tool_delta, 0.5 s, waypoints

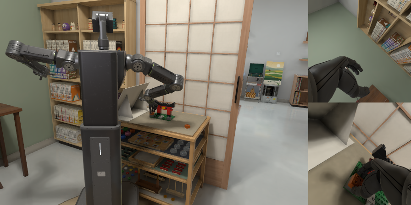R -5 522 1645, 0 100 1, 44 -1 90, 26, tips 12 20 104, 19 58 105, 5 58 105, -9 35 47, -18 35 43. L -930 232 1625, -48 71 52, 48 71 -52, 41, tips 13 -12 104, 20 -66 105, 5 -66 105, -8 -33 55, -18 -33 50. Base. Camera 578, 1 25 97, 100 -3 0

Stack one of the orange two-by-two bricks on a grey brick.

R499500494500500501515t500492500i500507500m500507500r500500502l500500500 L500500499500500500501t500500500l501500500 B500500500
